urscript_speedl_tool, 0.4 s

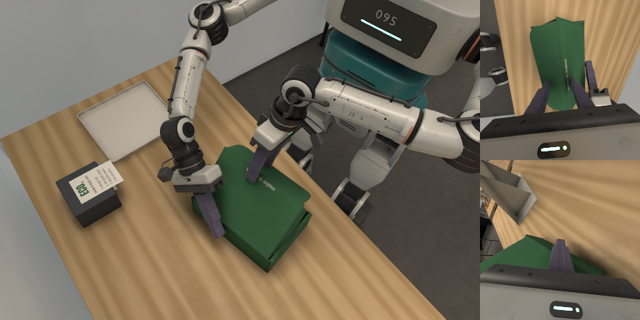R -17 876 349, 36 70 -62, -71 63 31, 0. L 77 760 458, -21 97 -9, -63 -20 -75, 52. Base. Camera 947, 3 85 53, 100 -4 0

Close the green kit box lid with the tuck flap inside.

speedl(in_tool([0.000, 0.000, 0.000, 0.00, 0.00, 0.00]), a=5) # right
rq_move(255) # right
speedl(in_tool([0.006, -0.018, 0.070, -0.61, 0.00, 0.06]), a=5) # left
rq_move(162) # left
set_base([0.000, 0.000, 0.000])
